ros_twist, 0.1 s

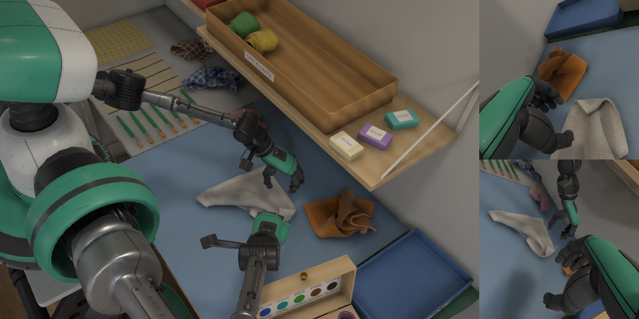R 333 -232 192, 13 12 -98, 73 66 17, 52, tips 15 13 124, 21 80 125, 4 81 125, -13 81 121, -28 83 109. L 521 -70 93, 0 1 -100, -70 72 1, 45, tips 15 -18 124, 21 -78 125, 4 -78 125, -12 -79 122, -28 -81 110. Base. Camera -26 -653 1092, 38 55 -75, 83 -56 1

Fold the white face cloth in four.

right_twist: {linear: {x: 0.000, y: 0.000, z: 0.000}, angular: {x: 0.00, y: 0.00, z: 0.00}}
right_gripper: {position: 0.052}
right_thumb: {thumb_x: 0.000, thumb_y: 0.000, thumb_z: 0.000}
right_index: {index_x: 0.000, index_y: 0.000, index_z: 0.000}
right_middle: {middle_x: 0.000, middle_y: 0.000, middle_z: 0.000}
right_ring: {ring_x: 0.000, ring_y: 0.000, ring_z: 0.000}
right_little: {little_x: 0.000, little_y: 0.000, little_z: 0.000}
left_twist: {linear: {x: 0.025, y: 0.118, z: -0.011}, angular: {x: -0.04, y: -0.05, z: 0.53}}
left_gripper: {position: 0.044}
left_thumb: {thumb_x: -0.002, thumb_y: 0.040, thumb_z: 0.000}
left_index: {index_x: 0.000, index_y: 0.000, index_z: 0.000}
left_middle: {middle_x: 0.000, middle_y: 0.027, middle_z: 0.000}
left_ring: {ring_x: 0.000, ring_y: 0.019, ring_z: 0.000}
left_little: {little_x: 0.000, little_y: 0.000, little_z: 0.000}
cmd_vel: {linear: {x: 0.000, y: 0.000}, angular: {z: 0.00}}
